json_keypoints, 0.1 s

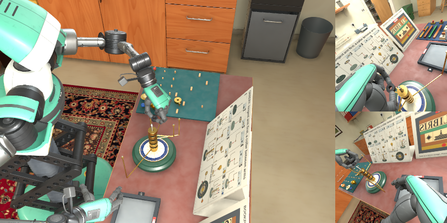R 296 -336 923, -8 88 -48, 96 -5 -27, 96, tips 15 -12 123, 21 106 124, 4 106 125, -13 107 122, -28 104 102. L 481 -85 950, -14 -14 -98, -71 70 0, 8, tips 18 -30 106, 18 -63 108, 6 -44 67, -10 -41 60, -22 -40 54. Base. Camera 493 -870 1869, 3 67 -74, 100 -7 -2
{"right": {"points": [306.1, -441.3, 980.5, 240.1, -333.1, 939.1, 351.6, -339.3, 907.9], "thumb": [15.0, -12.1, 123.1], "index": [21.1, 105.7, 124.2], "middle": [4.0, 106.3, 125.3], "ring": [-12.5, 106.7, 121.6], "little": [-28.1, 104.4, 102.2]}, "left": {"points": [497.2, -67.8, 1068.0, 470.9, -75.0, 950.3, 490.9, -94.8, 950.4], "thumb": [17.7, -30.1, 106.3], "index": [18.4, -62.6, 107.9], "middle": [6.5, -43.9, 67.2], "ring": [-10.3, -41.5, 59.9], "little": [-21.5, -40.3, 54.2]}, "base": [0.0, 0.0, 0.000]}

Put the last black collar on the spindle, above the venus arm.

{"right": {"thumb": [14.9, -12.0, 123.1], "index": [21.1, 105.6, 124.3], "ring": [-12.6, 106.7, 121.6]}, "left": {"points": [495.2, -69.9, 1067.5, 470.0, -78.1, 949.8, 487.9, -95.8, 949.9], "thumb": [17.7, -31.1, 105.5], "index": [18.8, -59.4, 106.5], "middle": [6.5, -43.8, 66.4], "ring": [-10.1, -41.6, 59.1], "little": [-21.1, -40.2, 54.3]}}
